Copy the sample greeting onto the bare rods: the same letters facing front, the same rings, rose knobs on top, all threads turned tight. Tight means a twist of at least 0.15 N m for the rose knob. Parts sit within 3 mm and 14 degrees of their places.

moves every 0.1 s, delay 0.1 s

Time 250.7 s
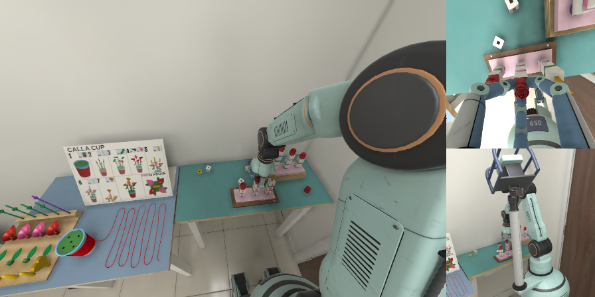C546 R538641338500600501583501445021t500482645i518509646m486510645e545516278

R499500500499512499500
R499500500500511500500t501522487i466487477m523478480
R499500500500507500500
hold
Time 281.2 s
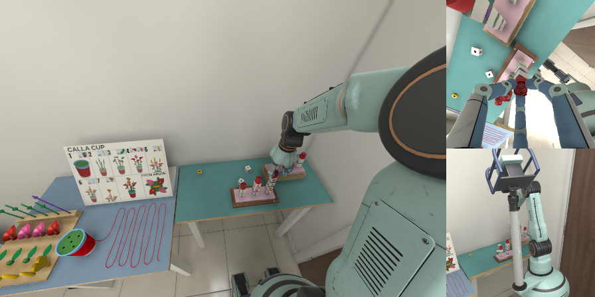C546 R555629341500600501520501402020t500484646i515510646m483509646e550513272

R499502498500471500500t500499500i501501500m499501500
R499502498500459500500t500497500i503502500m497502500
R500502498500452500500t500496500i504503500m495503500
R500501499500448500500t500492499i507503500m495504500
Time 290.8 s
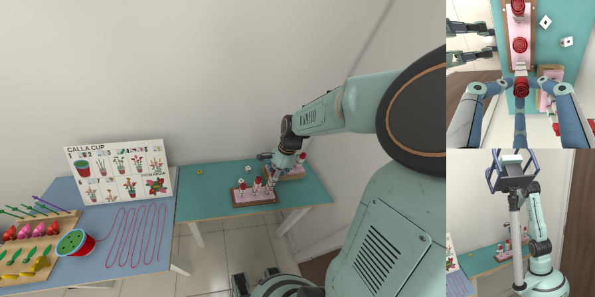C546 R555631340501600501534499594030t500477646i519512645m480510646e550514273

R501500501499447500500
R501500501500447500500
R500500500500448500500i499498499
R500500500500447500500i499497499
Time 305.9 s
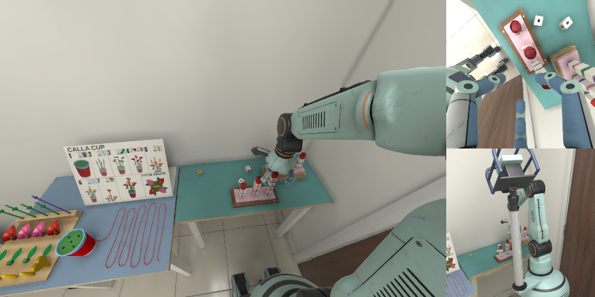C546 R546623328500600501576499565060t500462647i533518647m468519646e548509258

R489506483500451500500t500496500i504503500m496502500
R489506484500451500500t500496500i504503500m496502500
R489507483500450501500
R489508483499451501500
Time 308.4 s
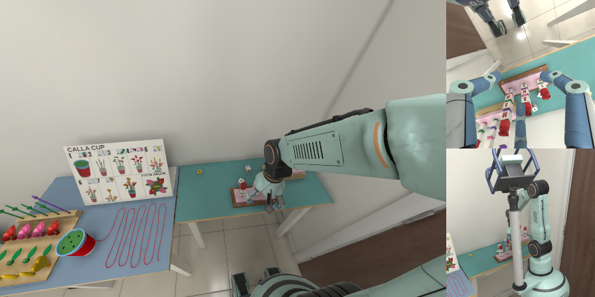C546 R536630312499600501429499571074t500455647i539523647m461522646e549507250

done
